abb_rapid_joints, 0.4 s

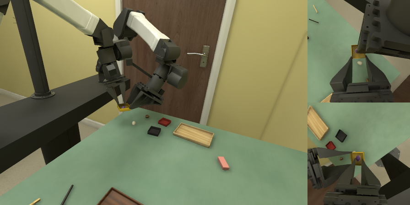R joints 59 26 94 50 105 -63, 335 0 96, 31 1 -95, -81 -52 -27, 17. L joints 26 46 73 74 58 66, 361 18 90, -40 -40 -83, -70 71 -1, 39. Camera 587 -454 334, -25 88 -41, 95 30 6
T_ROB_R: MoveAbsJ [59.3,26.2,94.3,49.5,105.3,-63.5], vmax, fine, tool0;
T_ROB_R: g_MoveTo 17.5;
T_ROB_L: MoveAbsJ [25.6,45.9,72.9,73.9,58.2,66.4], vmax, fine, tool0;
T_ROB_L: g_MoveTo 38.6;

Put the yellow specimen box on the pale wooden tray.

T_ROB_R: MoveAbsJ [61.7,18.1,101.6,51.4,104.5,-61.2], vmax, fine, tool0;
T_ROB_R: g_MoveTo 45.5;
T_ROB_L: MoveAbsJ [18.1,48.5,67.1,66.8,57.5,79.0], vmax, fine, tool0;
T_ROB_L: g_MoveTo 35.0;
